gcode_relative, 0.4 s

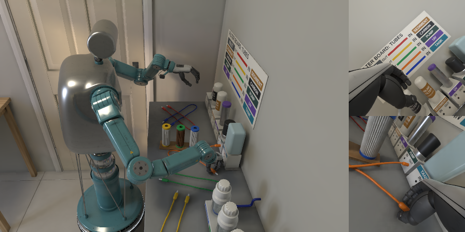R 514 -407 15, 1 -3 -100, 92 39 0, 27, tips 15 25 124, 21 68 125, 4 68 125. L 549 -3 282, 52 -20 -83, -77 30 -56, 27, tips 15 -25 125, 21 -67 125, 4 -68 125. Base. Camera 46 -1133 928, 27 77 -58, 95 -31 3

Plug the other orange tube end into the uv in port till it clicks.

T1 G91 G1 X0.0 Y0.0 Z0.0 A0.0 B0.0 C0.0 S13.9
T1 M100 (thumb) -0.1 5.5 0.1
T1 M100 (index) 0.0 -5.3 0.0
T1 M100 (middle) 0.0 -6.9 0.1
T2 G91 G1 X0.0 Y0.0 Z0.0 A0.0 B0.0 C0.0 S27.0
